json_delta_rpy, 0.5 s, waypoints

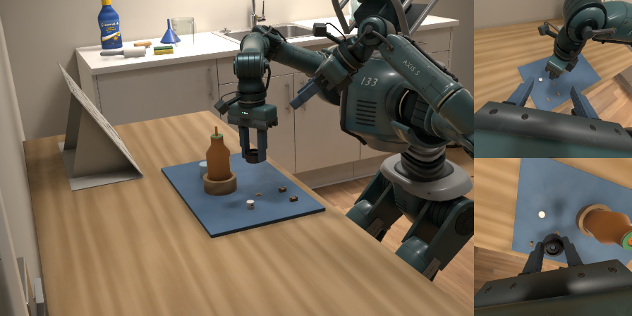R 463 114 125, 1 2 -100, 51 -86 -1, 37. L 381 199 271, 59 -47 -66, -61 -79 2, 72. Base. Camera 913 1302 613, -30 -88 -36, -94 35 -6

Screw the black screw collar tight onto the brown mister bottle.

{"right": {"position": {"x": 47.5, "y": -76.5, "z": 77.9}, "rotation": {"roll": -0.2, "pitch": 0.0, "yaw": 0.0}, "grip": 0.25}, "left": {"position": {"x": 65.3, "y": -57.0, "z": -84.5}, "rotation": {"roll": -6.3, "pitch": -8.9, "yaw": -15.7}, "grip": 0.73}, "base": {"forward": -0.1, "left": -0.1, "turn_left": 0.0}}
